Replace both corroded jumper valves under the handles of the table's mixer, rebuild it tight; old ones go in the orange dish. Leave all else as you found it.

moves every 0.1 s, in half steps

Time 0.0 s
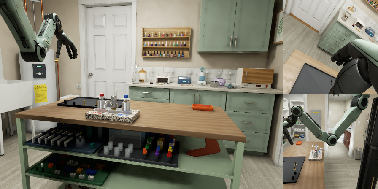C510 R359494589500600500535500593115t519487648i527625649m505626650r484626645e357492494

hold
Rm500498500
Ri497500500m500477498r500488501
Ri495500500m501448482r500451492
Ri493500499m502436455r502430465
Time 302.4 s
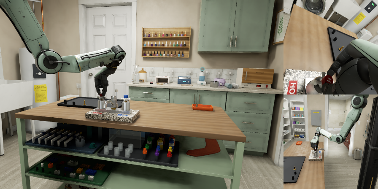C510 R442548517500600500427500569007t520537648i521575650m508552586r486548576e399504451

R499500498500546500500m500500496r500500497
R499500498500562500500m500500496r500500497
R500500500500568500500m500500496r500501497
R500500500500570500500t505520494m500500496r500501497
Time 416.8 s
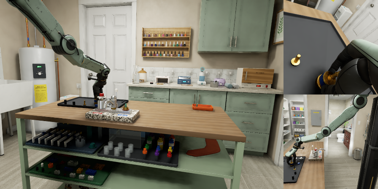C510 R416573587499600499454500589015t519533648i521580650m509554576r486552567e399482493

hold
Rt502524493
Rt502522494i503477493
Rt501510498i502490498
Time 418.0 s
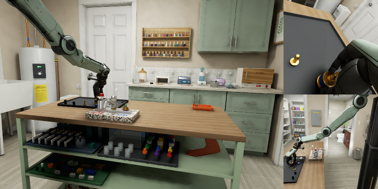C510 R416573588500600500455500590024t519526648i520586650m509553579r486551570e399483492

R500478500500498500500t500499500i499501500m499499509r501498508
R500456500m499500507r501499506
R500434500i500499500m500500503r500500504
R508422490m500501502
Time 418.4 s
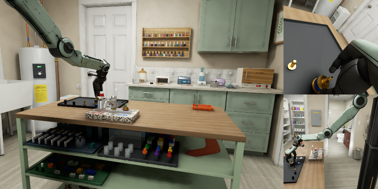C510 R416564588500600500455500589026t519525648i519588650m508552588r487548579e397487488

R517418479500502500500
R530426462500506500500
R546436441498506501500m500500501
R558446425498506501500
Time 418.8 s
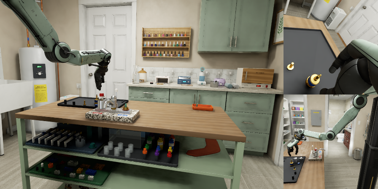C510 R421549582501600501457500590026t519525648i519588650m508553589r487549579e396493480

R564452421498506501500
R565456418498506501500
R566460417498506501500
R568464416498508501500
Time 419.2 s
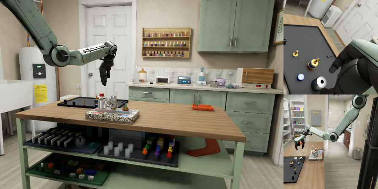C510 R435538564500600501462499592026t519525648i519588650m508552589r487549579e400497470

R568468416498506501500
R570472415497506500500
R570476415497506500500
R569482413498506501500
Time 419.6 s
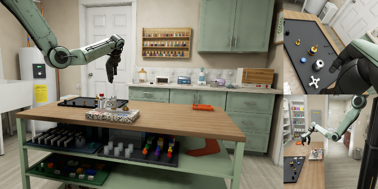C510 R451531543500600501467499594026t519525648i519588650m508552589r487549579e404499462

R570488412498506501500
R572498411498508501500
R571508414497506500500
R566526417497506500500
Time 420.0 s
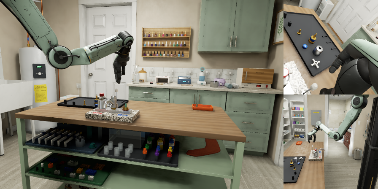C510 R466530524500600501472499596026t519525648i519588650m508552589r487549579e410499454

R561546423497506500500
R550566436500506500500
R535582456500506500500
R519582475499506498500
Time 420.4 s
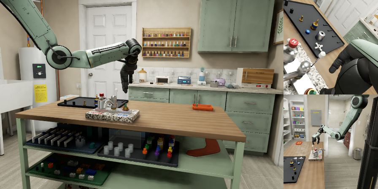C510 R477544510499600501476499597026t519525648i519588650m508552589r487549579e412499448

R508566490
R502544499499502498500
R500520500499502498500
hold
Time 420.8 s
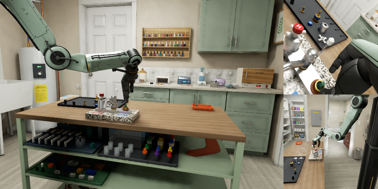C510 R479554509499600500478500598026t519525648i519588650m508552589r487549579e411500447

hold
hold
R500518503t500503500i500496500
R500536503t500504500i501494500
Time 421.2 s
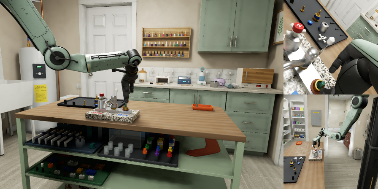C510 R479554509500600500478500598026t519525648i519587650m508552589r487549579e411500447

R501536502t500504500
R500526500t500504500i501494500
R500512500t500503500i500495500
Rt500503500
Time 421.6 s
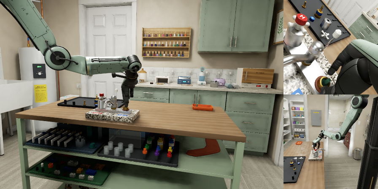C510 R479561509500600500478500598016t520531649i521579650m508552589r487549579e411500447

R500500500t500504500
Rt500502499i500496499
Rt499500500i500498500
Rt500502500i501496500
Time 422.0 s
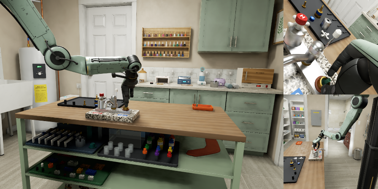C510 R479561509500600500478500598012t520533648i521576650m508552589r487549579e411500447

Rt500503501i501497501
Rt500504500i500495500
Rt500504500i500495500
Rt500505500i501494500
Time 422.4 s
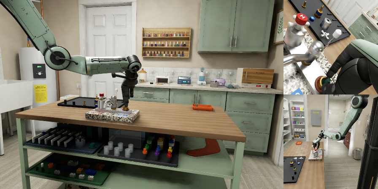C510 R479561509500600500478500598006t520537649i521571650m508552589r487549579e411500447

Ri501495500
Rt500504500i501494500
Rt499505500i500494500
Rt500501500i500498500
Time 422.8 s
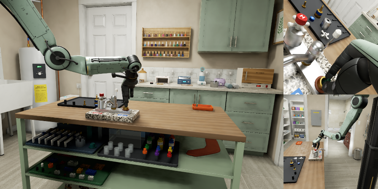C510 R479561509500600500478500598000t520541649i522566651m508552589r487549579e411500447

Rt501504499i501495498m500500499
Rt501508497i501492496m500500497r500500497
R500500500t501512496i501492496m500500496
R500490500m500500496r500500496
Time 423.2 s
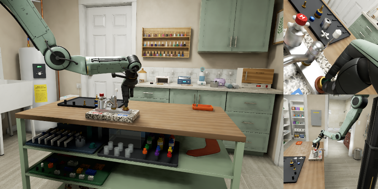C510 R479561509500600500478500598000t519542648i522565650m508552587r487549577e411500447

R500476500i502490496m500500496r500500497
R500460500500502500500t502508498m500500496r500500497
R498446501500506500500m500500496r500500497
R495428503500516500500m500500496r500501497
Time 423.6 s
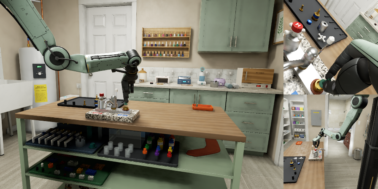C510 R479555509500600500480500598000t519543648i522565650m508553582r487549574e411500447

R490416507500524500500
R476412522501528502500m500500497r500501497
R460416538500530503500
R445430551498532501500m500501497r500501497
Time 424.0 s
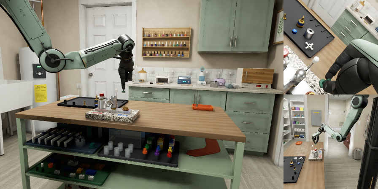C510 R475537512500600500498500600000t519542648i522565650m508553578r487550570e405503447

R435444560500532500500
R427460566500530500500
R423470568500530500500
R424478570501532502500r500501499
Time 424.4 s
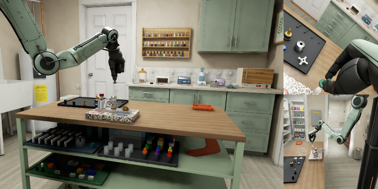C510 R461525526500600500522500598000t519542648i522565650m508554576r487551568e395506450

R423484571501532502500
R423490571500530500500
R423496568500530500500
R431500563501528502500
